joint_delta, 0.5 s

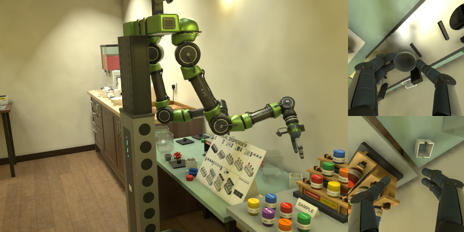R joints 23 18 91 -43 -101 -84, 537 -505 961, 21 -15 -97, 58 82 0, 66, tips 0 -42 146, 12 41 147, -12 41 147. L joints -31 3 100 -36 -87 -106, 488 45 889, 6 -8 -99, 72 70 -1, 41, tips 0 29 145, 12 -30 147, -12 -29 147. Torso joints 705. Base. Camera -621 -1592 1494, 40 89 -22, 91 -42 -4

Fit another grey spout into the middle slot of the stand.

R500500501500500500501t500500500i500500500m500500500 L490534447484472487485t500480493i500519495m500518495 B500500500
